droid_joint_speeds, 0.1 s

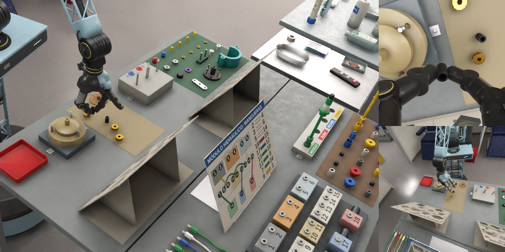R joints -5 20 -18 124 11 38 -77, 570 -94 129, 0 1 -100, 55 83 1, 10, tips 0 -17 175, 30 97 175, 0 15 177, -30 102 174. Torso joints 499. Base. Camera 1143 -1217 1239, -13 73 -67, 93 33 18

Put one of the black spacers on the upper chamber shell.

[0.56, -0.03, 0.13, -0.11, -0.18, 0.07, -1.23, 1.00, 0.000, 0.000, 0.000, 0.000, 0.000, 0.000, 0.000, 0.000, 0.000, 0.000, 0.000, 0.000, 0.000, 0.000, 0.000, 0.00]
